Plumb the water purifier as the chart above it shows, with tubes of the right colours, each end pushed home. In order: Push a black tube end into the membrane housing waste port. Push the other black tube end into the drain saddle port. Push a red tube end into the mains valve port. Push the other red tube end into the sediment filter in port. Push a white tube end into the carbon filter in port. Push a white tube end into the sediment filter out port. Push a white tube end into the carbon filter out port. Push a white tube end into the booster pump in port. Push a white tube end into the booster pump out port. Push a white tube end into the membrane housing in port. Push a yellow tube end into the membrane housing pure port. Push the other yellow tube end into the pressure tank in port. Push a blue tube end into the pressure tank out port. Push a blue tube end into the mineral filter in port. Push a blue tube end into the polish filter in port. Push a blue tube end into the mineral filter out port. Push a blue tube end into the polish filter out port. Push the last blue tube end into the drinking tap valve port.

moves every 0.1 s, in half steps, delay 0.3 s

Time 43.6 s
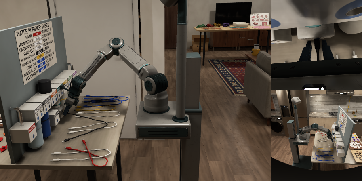C519 R386679654454589504509500600024e470581699

R531452470501492502500
R538452436500480500500e520464485
R536464411501470497500e506478482
R531480404501464497500e492492482
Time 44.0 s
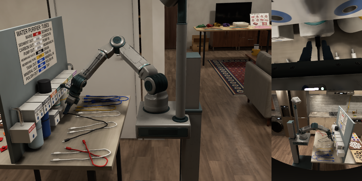C519 R388675653453588504508500600024e472578699

R526494407501462497500e482500484
R522502413499462498500e477508486
R521510415499460498500e473516487
R520514418499460498500e470520486
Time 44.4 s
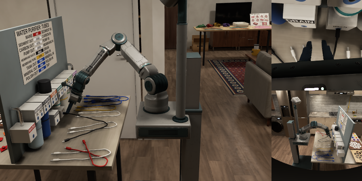C519 R395669636454589494487499599024e474573696

R522522417501462497500e464526482
R521528417502462499500e458530478
R521534415502462499500e455536476
R521538415499466498500
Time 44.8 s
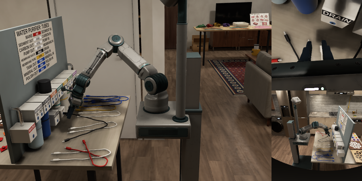C519 R400672617459589481458500591024e466577692

R519536421499472498500
R518530434500482500500
R512518456500490500500
R507508480
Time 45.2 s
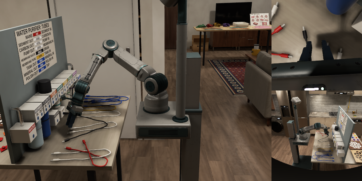C519 R403678602465590473439500579024e459582688

hold
R501500502
hold
R499504498
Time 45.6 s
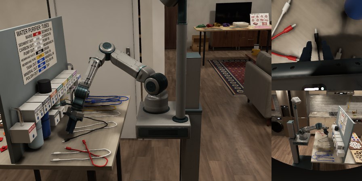C519 R405681594467590471434500575024e454585682

R495518493500498500500
R489536489500496500500e478534494
R486544487500494500500
R486542488
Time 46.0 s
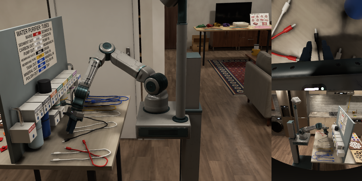C519 R405682594467590471434500575024e454585682

R489532489
R492524492
R496514495
hold
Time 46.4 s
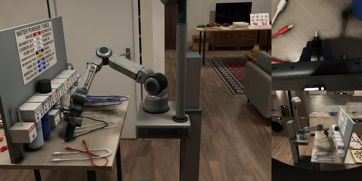C519 R402691591468590470432500573024e449593680

hold
R498500501
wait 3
R500500500503500501476
hold
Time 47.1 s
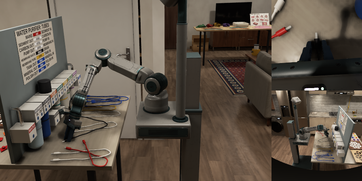C519 R402692591468590470432500573024e448594679

R500500500500500500500
hold
R501496502
R503476507500502500500
R505456517500506500500
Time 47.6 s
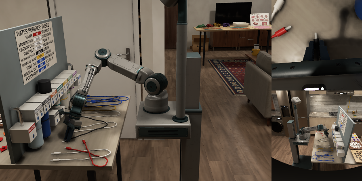C519 R402692591468590470432500573012e448594679

R503452533500518500500e528462521
R498460546500530500500e529466522
R494474552500538500500e525472518
R492482549498540501500
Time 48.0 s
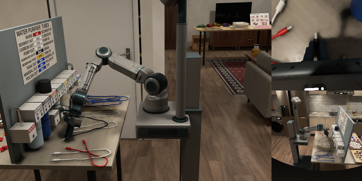C519 R402687593467590471434500575012e452589681

R492488547499540503500
R493492544500538500500
R493494544500538500500
R491494545500540500500
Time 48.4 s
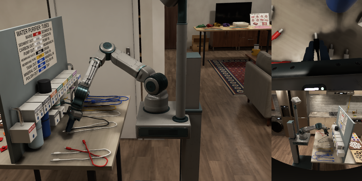C519 R401682602461590479452500588012e455585683

R491494550500540500500e507494506
R489494550500538500500
R483494557500538500500
R477494558501536502500
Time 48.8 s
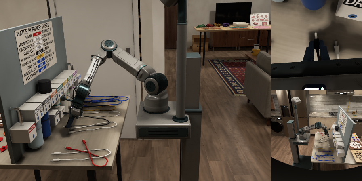C519 R400681611457590490478500598012e458581684

R468494548500522500500
R468496531500508500500
R476498515
hold
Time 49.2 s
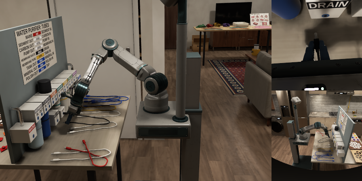C519 R396679622455590502504500600012e459580685

hold
R500500500
hold
R496500502499500498500
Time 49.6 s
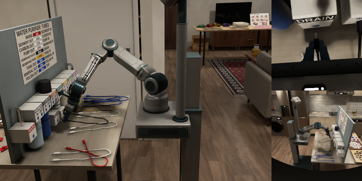C519 R392679626456590504508500600012e459580686

R492502506500502494500
R487502505500502494500
R483502505
R484500503
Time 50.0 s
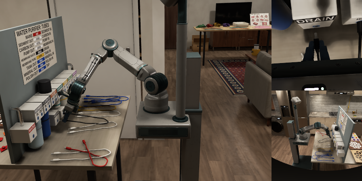C519 R391679626457590504508500600012e459581686

R484500503e494514500
R483500501
R479500502
R476498504500500500500
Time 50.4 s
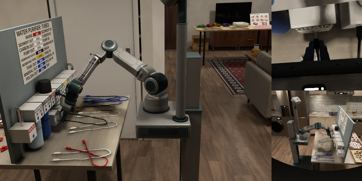C519 R387679627458591504509500600012e458583686

R473500503
R477500503
R479500502501500502500
hold
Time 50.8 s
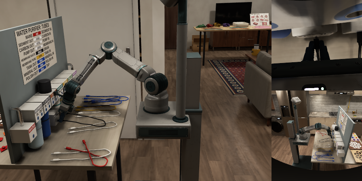C519 R384679627459591504509500600012e457585686

hold
R496500502
R503500501
R504500500
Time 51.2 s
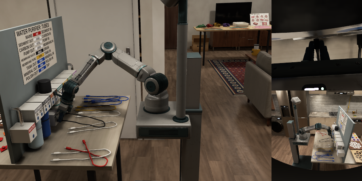C519 R384679627460592504508499600012e456585685

hold
hold
R504500500500500500514
R504500500500500500511
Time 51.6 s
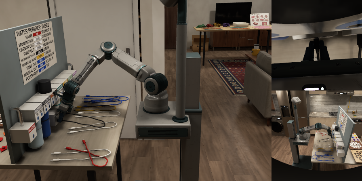C519 R384679627459591504508500600012e457584685

hold
hold
R506488498
R517466495500502500500e514478503
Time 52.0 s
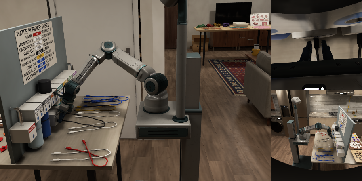C519 R384679627458591504508500600023e457584686

R535452479500508500500e518464490
R552452459500520500500e513456469
R560464442500532500500e502456449
R559478438501538502500e492466440
R552490443501538502500
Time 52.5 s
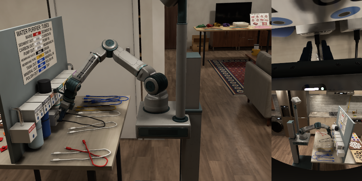C519 R387674626459591505511500599023e459580685

R548496445500538500500
R545500448500538500500
R544504449500538500500
R543508452500538500500
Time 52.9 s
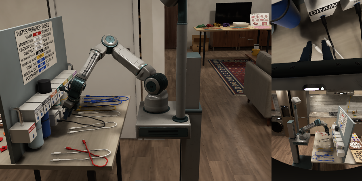C519 R400669613460590516537499593023e458572671

R543510452500536500500e478510442
R543514452500538500500e477516445
R543518452500538500500e478518442
R543522452500538500500e478520438
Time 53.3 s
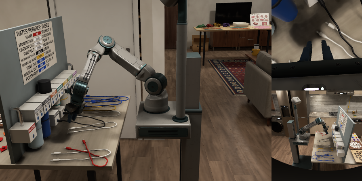C519 R408669604465590525557500582023e455572661

R545526448500536500500e478522438
R547532447500536500500e479528435
R550532444500536500500e482530432
R547532447500530500500e485530439
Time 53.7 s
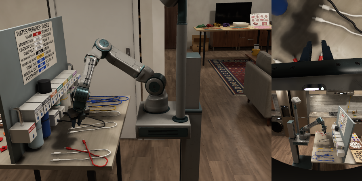C519 R416672595472590534577500564023e450575649

R541526452500520500500e489524448
R528520469500512500500e492518466
R513508486
hold
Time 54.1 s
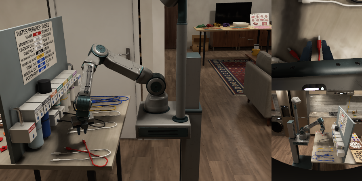C519 R427680583482590540591500542023e446582633

hold
R500500500
R498502501
R491518510
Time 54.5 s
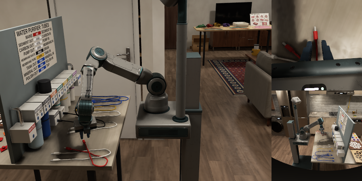C519 R430681580483590541592500538023e446583631

R484534520
R484544524
R488542523498500501500
R493534518e489522511
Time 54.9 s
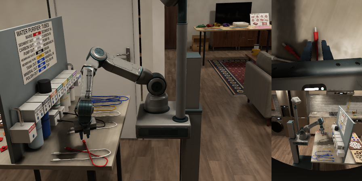C519 R428685582483590541592500539023e445585632

R495526513
R498514505
hold
hold
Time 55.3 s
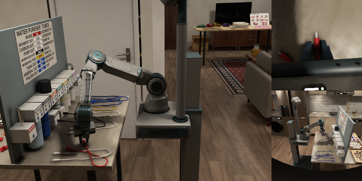C519 R426692586483590540592500539023e443589634

R500502500500502500477
hold
R498502501500500500500
R500502500
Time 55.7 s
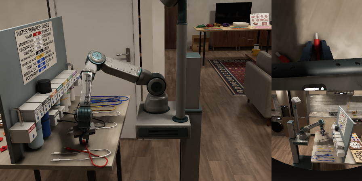C519 R426692586483590540592500539023e443589634

R498488496500498500500
R499464487500496500500
R489444474498488501500
R474436459498476501500e512476493
R462444451500466500500e506488489
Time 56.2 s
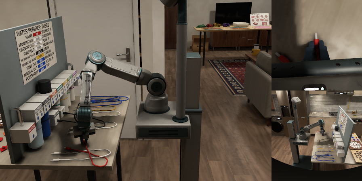C519 R426691585483590540592500539012e443587634

R457458451502462499500e503496486
R456468453500460500500e503498486
R458474457500460500500e501502491
R460476461500460500500
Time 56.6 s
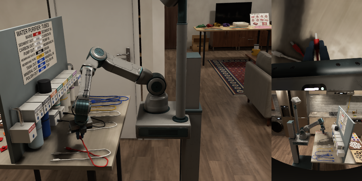C519 R420679577476590536584500555012e445584632

R461478460500460500500
R461476460501460502500
R462476462499462503500
R461476460498462501500e496506502
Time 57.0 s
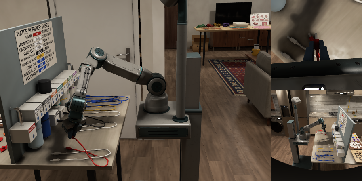C519 R412674568468590528565500576012e445584630

R460476461500462500500e494512502
R456476458500460500500
R455476454500460500500
R449472452500462500500
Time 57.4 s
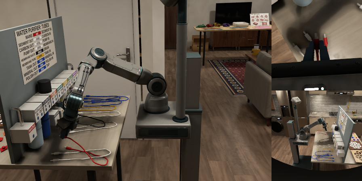C519 R404669560461590518543500590012e445585629

R443472452500466500500
R442476459500474500500
R448486474e490526482
R463492490
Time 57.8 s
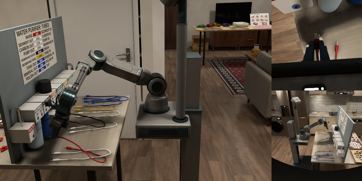C519 R396665552458590509520500598012e444587628

R481498497
R496498500
hold
hold
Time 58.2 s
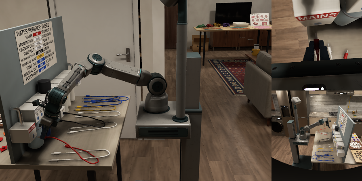C519 R385662546457590504508500600012e443591623

hold
hold
hold
hold
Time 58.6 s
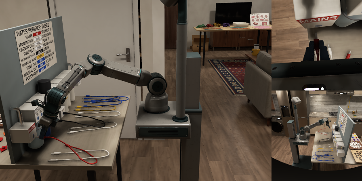C519 R385662546457590504508500600012e443591623

R495498509499498498500
R487498516
R483498516499500498500
R483500507
R483500501
R483500501
R482500503
